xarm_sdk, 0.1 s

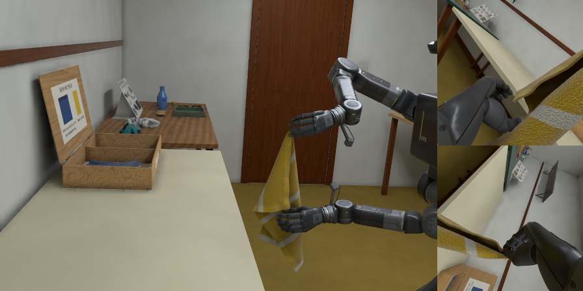R 566 -2 1140, 89 -33 -30, 35 94 2, 0, tips 17 43 124, 23 53 127, 5 49 126, -13 47 122, -28 49 109. L 580 6 843, 87 -48 -15, -49 -87 -1, 56, tips 15 -11 124, 21 -82 125, 4 -82 125, -13 -83 122, -28 -85 109. Base. Camera 940 1459 1447, -8 -97 -24, -100 7 5
right.set_servo_cartesian([565.9, -1.7, 1140.3, 176.2, 72.2, 155.8])
right.set_gripper_position(0)
right.move_thumb(16.8, 42.7, 124.0)
right.move_index(22.6, 53.5, 126.6)
right.move_middle(4.9, 48.7, 126.2)
right.move_ring(-12.6, 47.2, 121.9)
right.move_little(-27.7, 48.8, 108.8)
left.set_servo_cartesian([579.7, 5.7, 842.9, -177.7, -81.6, -31.3])
left.set_gripper_position(494)
left.move_thumb(15.0, -11.5, 124.3)
left.move_index(20.9, -82.1, 125.1)
left.move_middle(4.0, -82.4, 125.0)
left.move_ring(-12.5, -83.0, 121.7)
left.move_little(-27.9, -84.9, 109.0)
base.move(0.0, 0.0, 0.0)

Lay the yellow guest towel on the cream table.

right.set_servo_cartesian([565.8, -1.8, 1140.6, 176.4, 72.3, 156.0])
right.set_gripper_position(5)
right.move_thumb(21.1, 82.0, 99.1)
right.move_index(18.4, 26.0, 113.3)
right.move_middle(4.9, 36.4, 118.8)
right.move_ring(-12.6, 48.0, 121.7)
right.move_little(-27.6, 48.6, 108.7)
left.set_servo_cartesian([580.0, 5.8, 856.3, -180.0, -81.9, -29.6])
left.set_gripper_position(492)
left.move_thumb(15.1, -11.1, 124.3)
left.move_index(20.9, -82.3, 125.1)
left.move_middle(4.0, -82.2, 125.0)
left.move_ring(-12.5, -82.8, 121.7)
